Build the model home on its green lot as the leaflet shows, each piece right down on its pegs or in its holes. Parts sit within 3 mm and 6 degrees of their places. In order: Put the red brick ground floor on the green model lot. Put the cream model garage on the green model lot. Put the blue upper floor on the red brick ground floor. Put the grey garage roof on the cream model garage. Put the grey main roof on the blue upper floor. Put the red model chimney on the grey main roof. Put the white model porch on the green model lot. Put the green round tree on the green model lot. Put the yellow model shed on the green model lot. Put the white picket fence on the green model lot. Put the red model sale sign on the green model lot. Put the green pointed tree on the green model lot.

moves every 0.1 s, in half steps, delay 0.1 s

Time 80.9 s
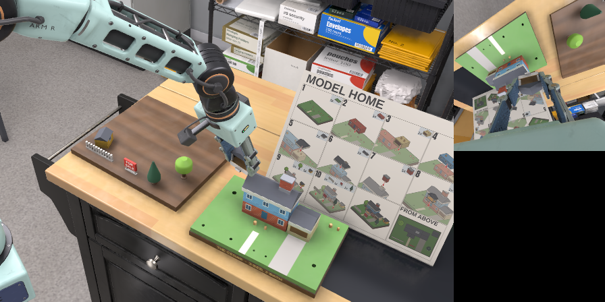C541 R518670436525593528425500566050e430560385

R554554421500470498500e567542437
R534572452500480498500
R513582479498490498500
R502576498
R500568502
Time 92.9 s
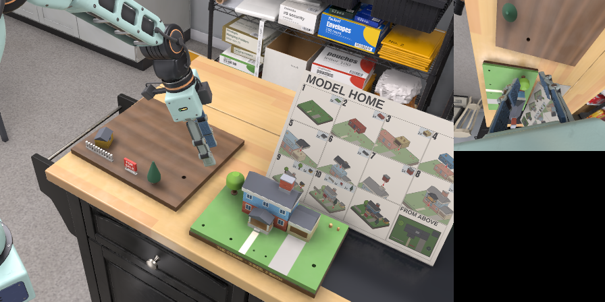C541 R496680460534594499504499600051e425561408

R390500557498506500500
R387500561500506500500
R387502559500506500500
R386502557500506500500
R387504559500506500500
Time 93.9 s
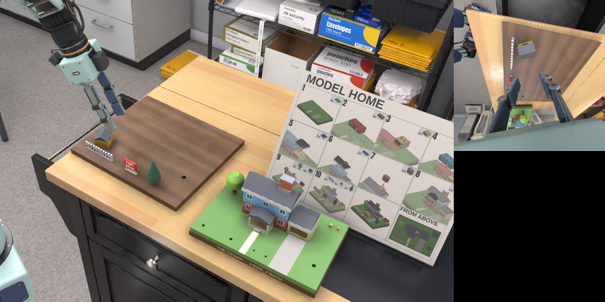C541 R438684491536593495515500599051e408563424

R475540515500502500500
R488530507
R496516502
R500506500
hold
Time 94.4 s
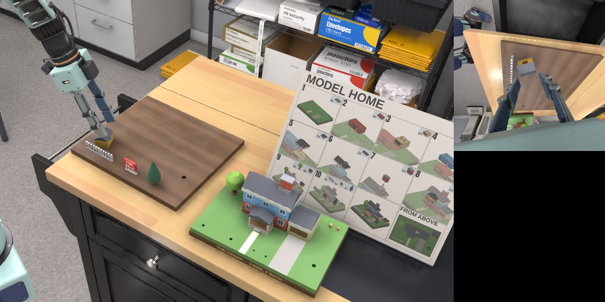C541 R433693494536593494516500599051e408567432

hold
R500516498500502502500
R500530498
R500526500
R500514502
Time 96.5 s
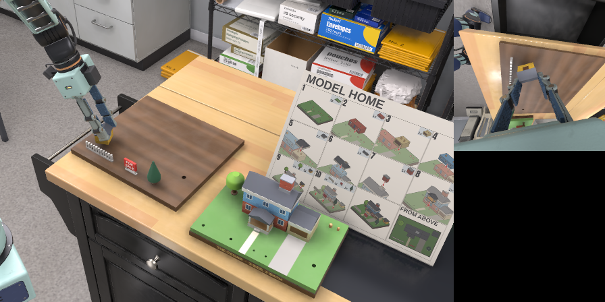C541 R434695494535593495514500599043e408568432

R580430494500478500500
R602446493500476500500
R614468491500476500500
R618480489500476498500
R620492487500476498500
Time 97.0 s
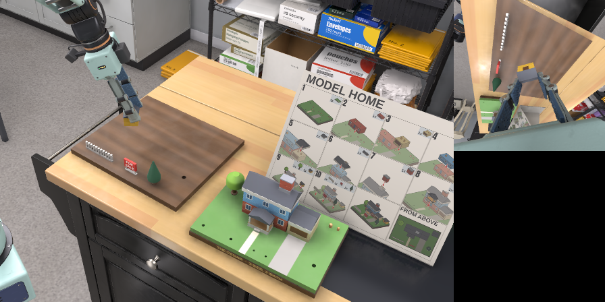C541 R456678492535594502494500600043e414562419

R619496485500476498500
R621500478500474498500
R619500473500474498500e559512477
R615500469500476498500
R615498465500476500500
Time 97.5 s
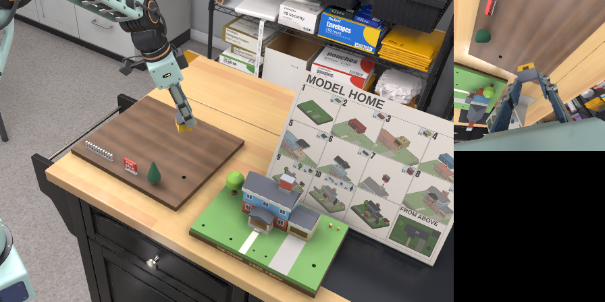C541 R488677486534594510471500596043e427564414

R612498457500476500500
R612500451502476498500
R606500447502474498500
R603498441500474498500
R601498433500476500500
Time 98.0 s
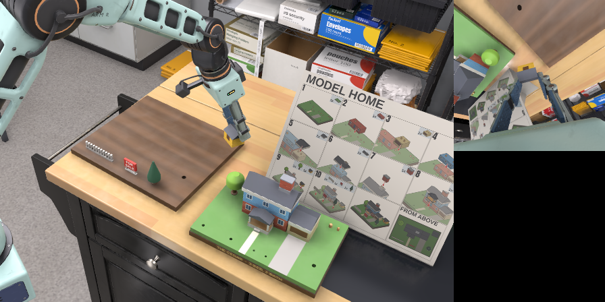C541 R519677474530594518450500587043e443570405

R599500429500476500500e561538439
R595500424500474498500
R593500422500474498500
R590500418500476498500
R586502418500476500500
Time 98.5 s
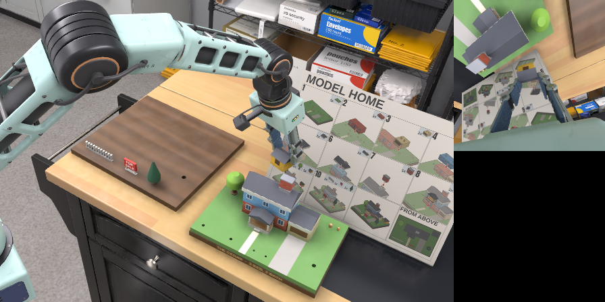C541 R545677454525594524431500573043e459580390

R584504414500476500500
R582510416500476498500
R573524425500478498500
R561538437500480498500
R536550464500488498500
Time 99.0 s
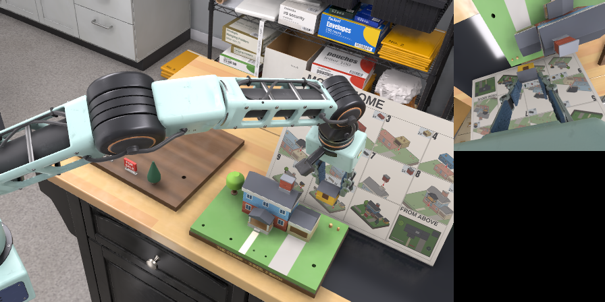C541 R567680432519594529417499556043e473598379

R513558485
R500548500
R498532502
R500516500
R500506500
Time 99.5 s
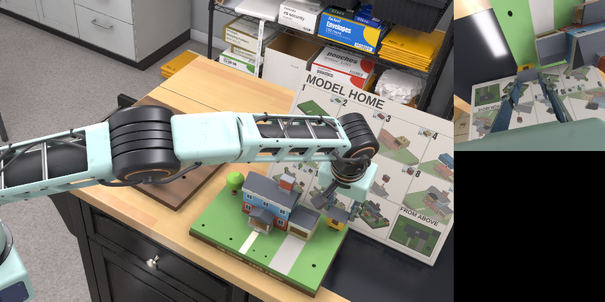C541 R571692427518594530414500551043e477607377

hold
hold
hold
R500502502
R498506502
R498508500
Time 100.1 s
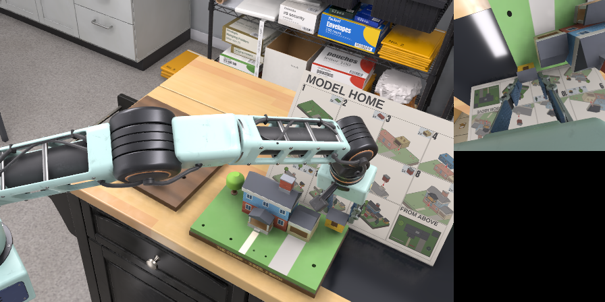C541 R571694427518594530414500551043e477608377

R500506500
R502504500
R500506500
R500508500e500506490
R500508500e502508490
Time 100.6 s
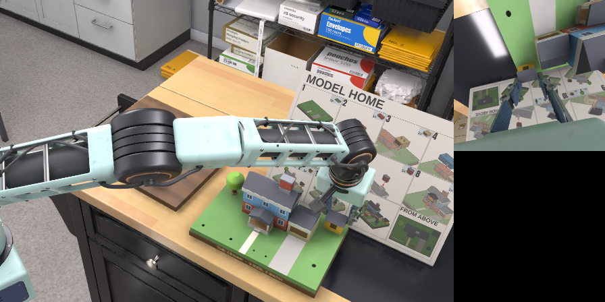C541 R571695427518594530414500551043e478608377

R500510500e500504498
R500510500
hold
hold
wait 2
R500502500500500500515
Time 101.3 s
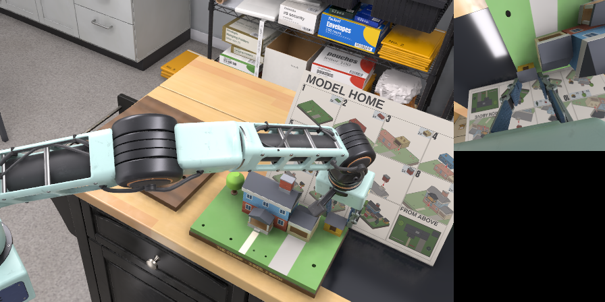C541 R571697427518594531414500551043e478609376

hold
R500502500
hold
hold
hold
R500476500
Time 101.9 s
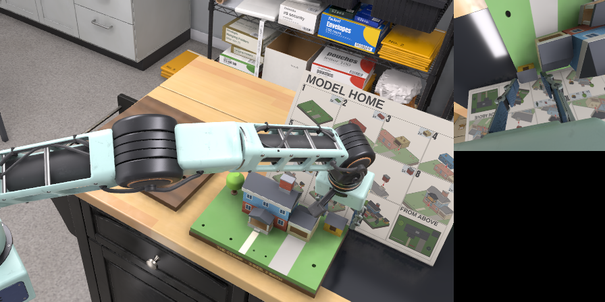C541 R571697427518594531414500551058e478610376

R496450502500500500540
R484426509500500500540
R467420520500500500540
R438440541500500500539
R409468558
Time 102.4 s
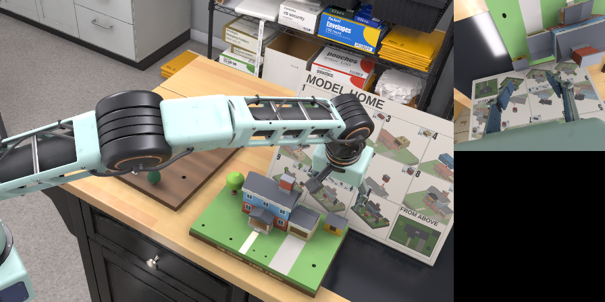C541 R567682430519593531414500551090e474601376

R393490565498500502500
R393496563498502502500e448434510
R391500563
R391502559498500502500
R389502559
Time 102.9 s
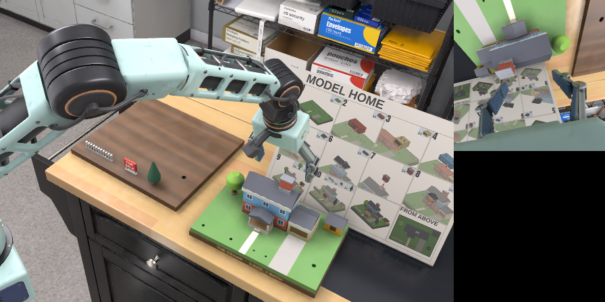C541 R538679448519594529415501552109e460580379

R388502557
R388500551500502502500
R386500551
R382500549498500504500
R386502543
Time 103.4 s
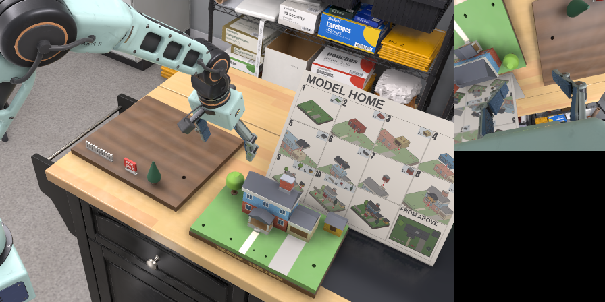C541 R507679463519594529415501553109e443567387

R382502539498500502500
R380502538
R381500533500502502500
R379502532
R379502528498500502500
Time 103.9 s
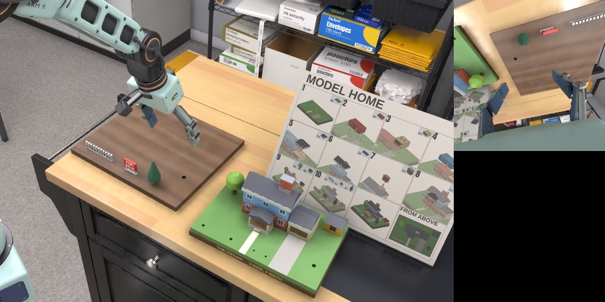C541 R475679473518594528416500554109e426559394

R377504528
R379512526
R381522521500500502500
R395536519500502502500
R411550516
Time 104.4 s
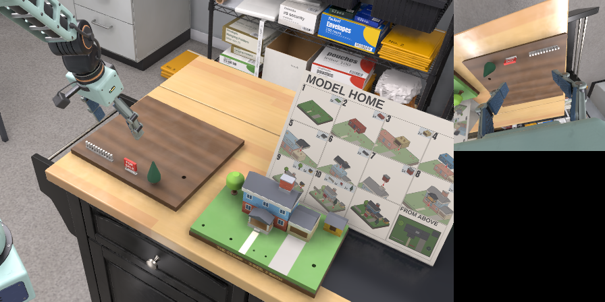C541 R442682480518595527416501555109e411555399

R437560513
R464558508
R484548503
R494534502500500502500
R498518500
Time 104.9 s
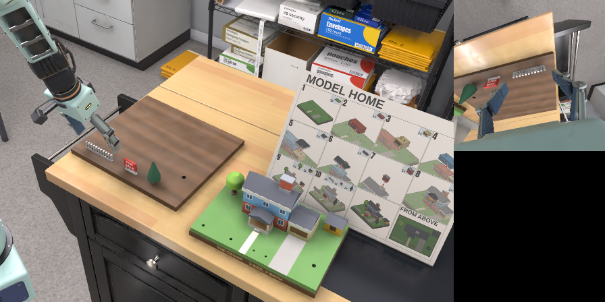C541 R430697482518595526416501555109e412558410

hold
hold
hold
R498514500500500502500
R498528498500502504500
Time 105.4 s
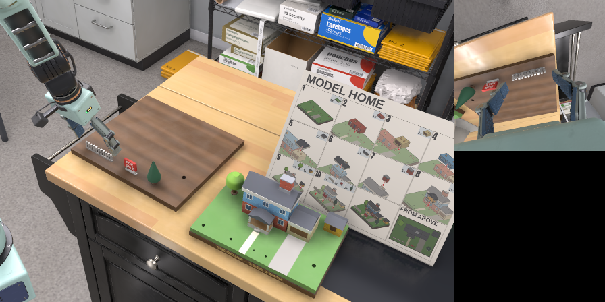C541 R430698482517595526416500555109e413559412

R498526498
R500516500
R500512500
R500510500
hold
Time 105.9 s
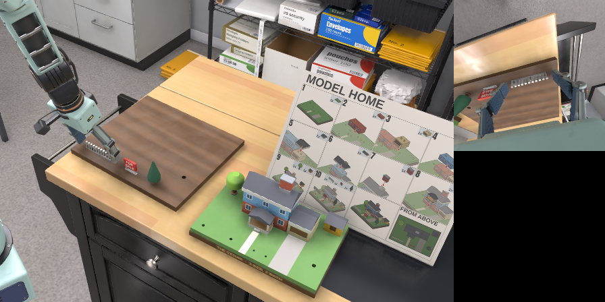C541 R429704482516595526417499556109e414561417

hold
hold
R502500500500500500469
hold
hold
hold
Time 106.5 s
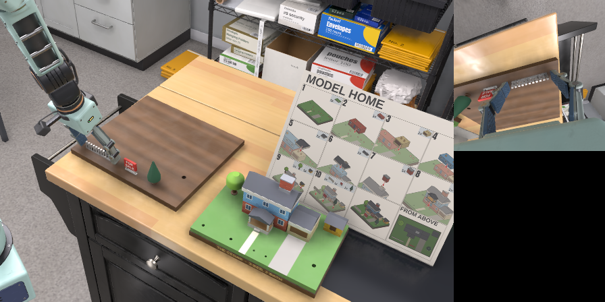C541 R430704482516595526417499556097e414561418

hold
hold
hold
hold
R500478500
R502456498
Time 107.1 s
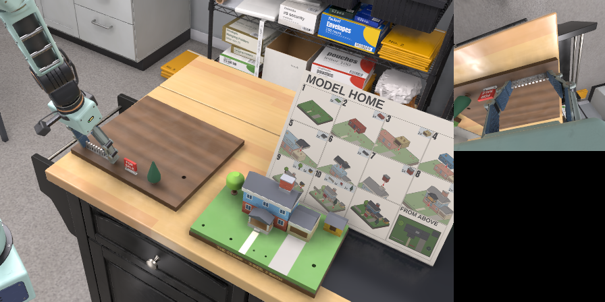C541 R430704482516595525417499556089e414561418

R509438482
R522434461500498500500
R541454434
R558478413498498500500
R570492405
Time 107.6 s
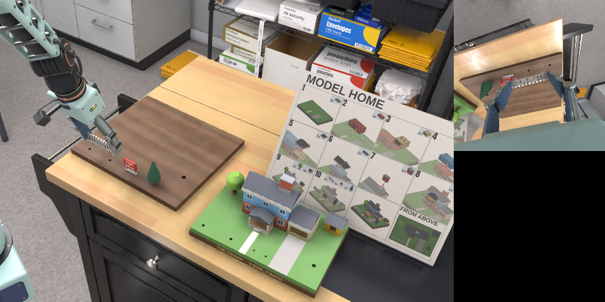C541 R436689472516595527416499555089e410555400

R576496402498498500500
R578498408
R580500412498498500500
R584500416
R591498422498498498500e535504474
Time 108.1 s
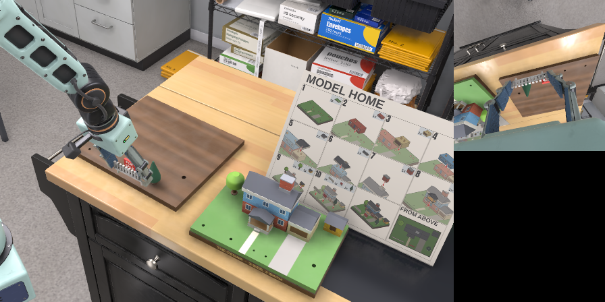C541 R457689447515595527416498554089e406553390

R597498430
R601498435498498498500
R605502441
R606504447498498498500
R600510455
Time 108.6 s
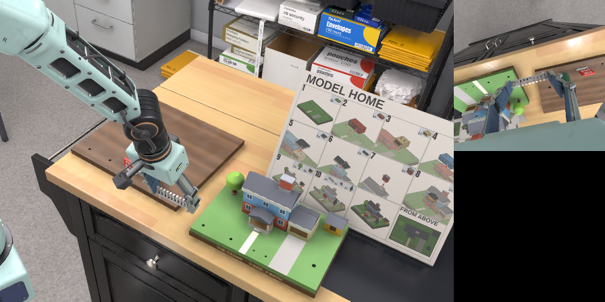C541 R484689429514595527415498552089e420556381

R592518462500498498500
R573526473
R553530482
R530528491
R512524495
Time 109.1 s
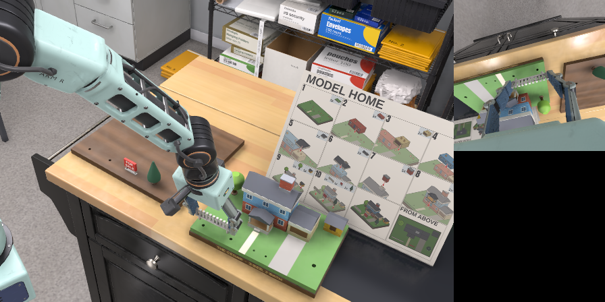C541 R504695421514595527414499551089e438564374

R504514498
hold
hold
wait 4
R502500498
R502504498
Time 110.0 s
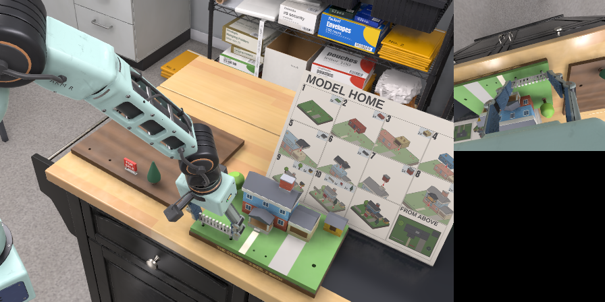C541 R505698420515595527414499551089e441566374

R500506500
R500506502
R500508500
R500510500
R500512500
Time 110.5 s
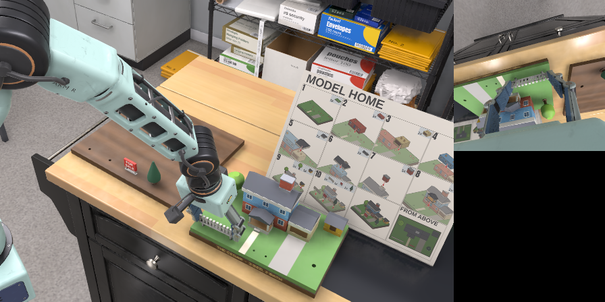C541 R505699420515595527414500551089e442566374

R500512500
hold
R500502500
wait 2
R500502500500500500514
hold
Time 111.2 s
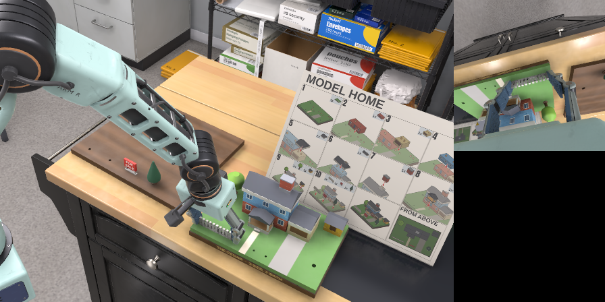C541 R505701420515595527414499551089e443567374

hold
hold
hold
hold
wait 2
R500478500
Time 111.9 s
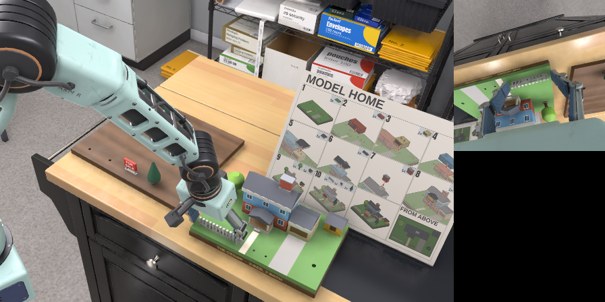C541 R505701420515595527414499551103e443568374

R496452502
R484426511498502500500
R467412528498502500460
R444424549500502500460
R425442565500502500460
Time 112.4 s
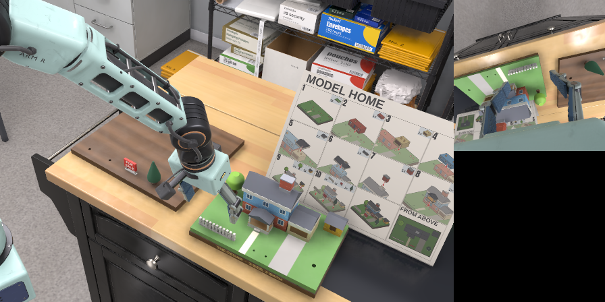C541 R501685424516595526415500552095e431561377

R411466576500502502467
R408484580
R408496580500502500500
R406500582
R408506580
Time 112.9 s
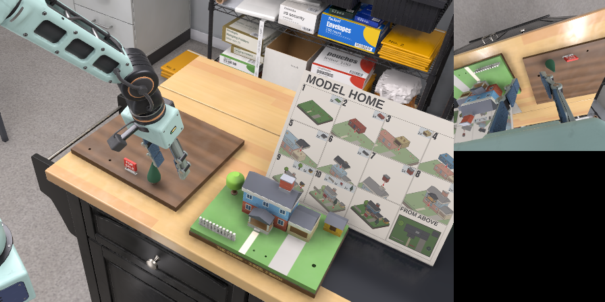C541 R476678445517595525416501554056e411554387

R411516576502502502500
R419528572
R429538565
R448548548502502502500
R469552529
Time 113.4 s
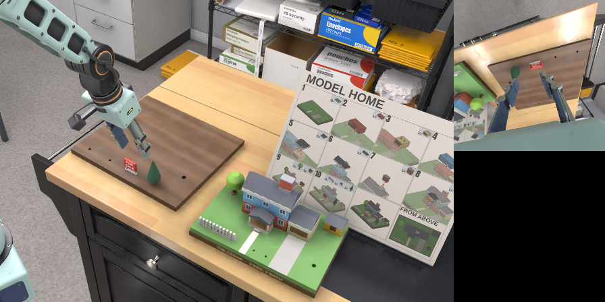C541 R454684464517595525416501555056e409554393

R485542515
R494532506
R498516500
R500506500
hold
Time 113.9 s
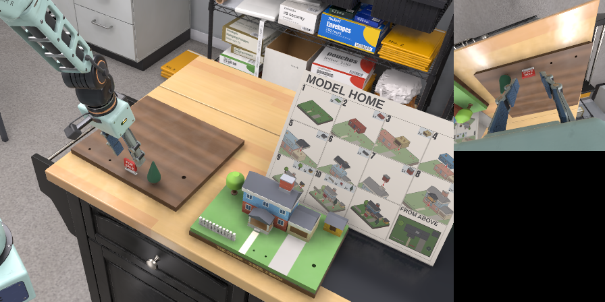C541 R451693467517595525417500556056e417557399

hold
R502516502
R502532502
R502534504502500500500
R500526502
R500516498
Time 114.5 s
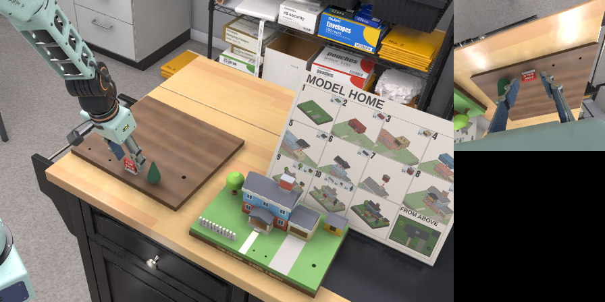C541 R452698468516595526417499556056e420558404

R502510500
hold
hold
hold
R500500500500500500469
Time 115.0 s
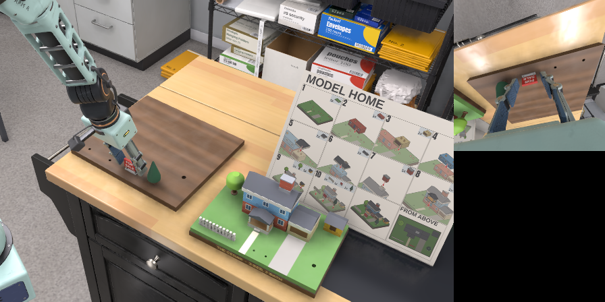C541 R452701467517595526417499556056e421559406

hold
hold
hold
hold
hold
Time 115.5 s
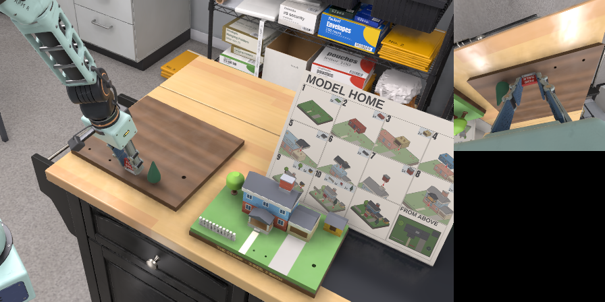C541 R452701468517595526417499556035e421559406

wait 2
R500478500
R500454498
R500424496
R504410494498500500500
R525414477
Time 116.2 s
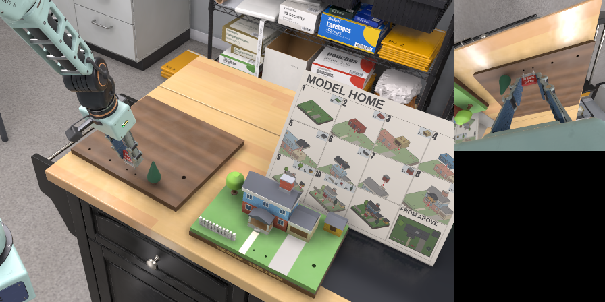C541 R452692467517595526417499556035e416556398

R552430458498498502500
R575454441500496502500
R589476432
R593490428
R595494426
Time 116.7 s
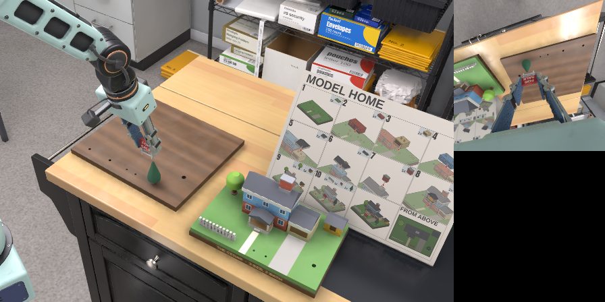C541 R467675455516595526416499554035e405553390

R595498426498498498500e547508474
R593500426e553510470
R595498424500498498500e555512467
R593498426e555514467
R593502426e558520463
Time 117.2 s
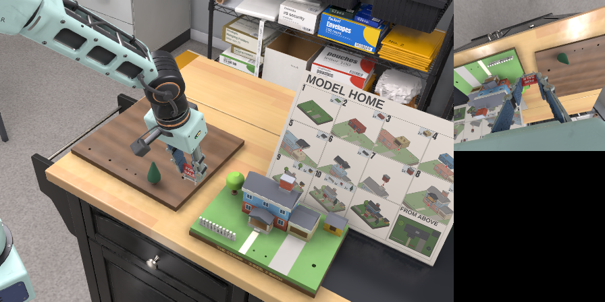C541 R493674435516595527415499553035e418556383

R593506428498500498500
R591514430498498498500
R589524430
R581542436
R564554451500500498500
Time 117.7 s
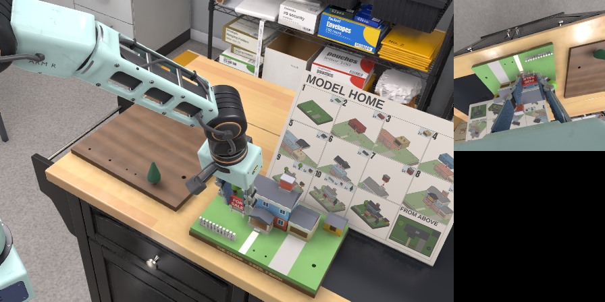C541 R518678415515595526414500552035e436563372

R541560470
R521556483
R510544494500500498500
R504530498
R500514500
